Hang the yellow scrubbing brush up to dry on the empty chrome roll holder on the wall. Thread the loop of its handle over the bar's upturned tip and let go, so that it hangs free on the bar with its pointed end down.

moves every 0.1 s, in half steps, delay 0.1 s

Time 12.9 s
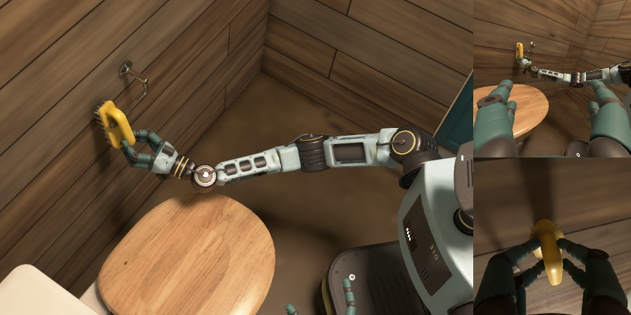C558 R449834472409482537465487407022t519476630i519514629m481520630r481488630e573839470 L561807356464507593590478537112t519566631i519434631m481434631r481566631e633859303

R536512532491502488500
R533516522491502488500
R526516515493500490500
R517510507
hold
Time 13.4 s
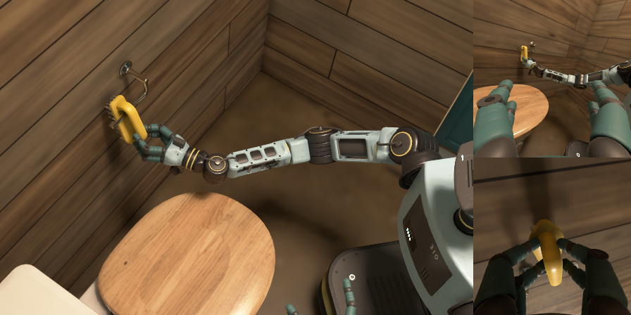C558 R455837476408491538464484408022t519476630i519514629m481520630r481488630e578842477 L561807356464507593590478537112t519566631i519434631m481434631r481566631e633859303

hold
R503498500
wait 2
Rt500504499i500493497m500491497r500509496
Rt500501500i500501500m500499500r500499500
Rt500498500i500502500m500502500r500498500
Rt500496500i500504500m500504500r500496500
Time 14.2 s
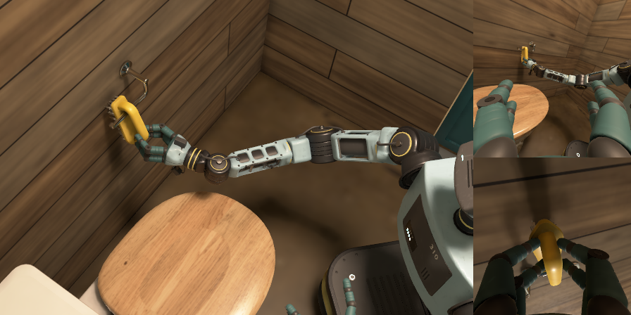C558 R455838477408491538464484408024t519475630i519516630m481521630r481486631e579842477 L561807356464507593590478537112t519566631i519434631m481434631r481566631e633859303

Rt500491500i500513500m500509500r500487500
Rt500490501i500514501r500482500
Rt500493501i500511501r500485500
Rt500501501r500493500
R511500496t500492500i500514501m500513501r500487500
